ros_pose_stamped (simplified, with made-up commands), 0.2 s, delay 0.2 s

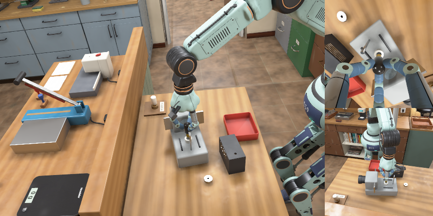R 572 168 937, 1 0 -100, 50 -87 1, 18, tips 0 -17 146, 15 9 146, -15 9 146. Base. Camera 603 901 1594, 5 -79 -61, -99 4 -13
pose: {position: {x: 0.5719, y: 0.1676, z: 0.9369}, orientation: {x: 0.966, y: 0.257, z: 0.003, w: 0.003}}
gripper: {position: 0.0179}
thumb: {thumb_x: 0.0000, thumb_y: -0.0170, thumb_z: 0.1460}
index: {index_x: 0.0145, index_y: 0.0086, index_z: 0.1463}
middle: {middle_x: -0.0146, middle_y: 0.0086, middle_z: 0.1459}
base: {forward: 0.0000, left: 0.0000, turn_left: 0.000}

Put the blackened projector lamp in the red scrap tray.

pose: {position: {x: 0.5718, y: 0.1676, z: 0.9429}, orientation: {x: 0.966, y: 0.257, z: 0.002, w: 0.003}}
gripper: {position: 0.0028}
thumb: {thumb_x: 0.0000, thumb_y: -0.0010, thumb_z: 0.1379}
index: {index_x: -0.0055, index_y: -0.0034, index_z: 0.1333}
middle: {middle_x: 0.0044, middle_y: -0.0033, middle_z: 0.1339}
base: {forward: -0.0001, left: -0.0001, turn_left: 0.000}
